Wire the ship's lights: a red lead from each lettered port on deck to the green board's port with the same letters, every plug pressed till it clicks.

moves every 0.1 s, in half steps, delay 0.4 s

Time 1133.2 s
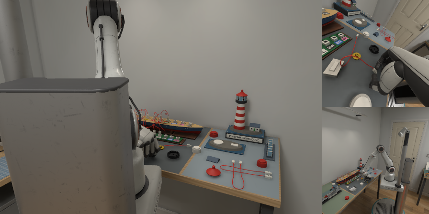C517 R479632489506599513591500458008t524546654i525587657m509562601r486558587l469556580e456481438

Rr500499502
Rm500501500
hold
hold
R500492500t500501500i500498499
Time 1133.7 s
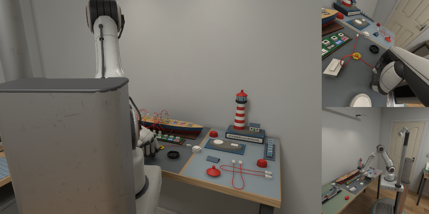C517 R479632489506599513591500458008t524545654i525588657m508561605r486558593l470555585e456481438

R500482500t500504499i500496498m500500498r500501498l501500498
R502470498t500501500i500499500m500500501r499500500l501500500
R504462498502500500500t500502499i500498499m500500499r500500499l500500499
R504458498506500502500t500500501i500500501m500500502r500500501l500500501
R508456499508504501500t500501500i500498500m500501500
R523450506510514497500t501503499i501496499m500501497r500501497l501501498
R537446517512524493500t500499500i500499500m500500501r500500501l501500500
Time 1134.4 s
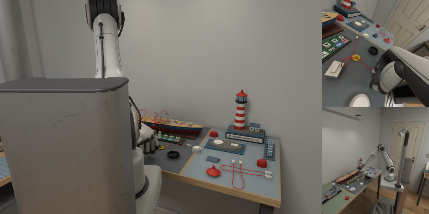C517 R479628489506599513591500458005t524548654i525586656m509561604r486557593l470555584e457479435

R550460528509538485500t500499500i500501500m500500502l500500501
R561476535506550479500
R563490539504556478500t500500501
R563498537502556476500
R563506535504556476500
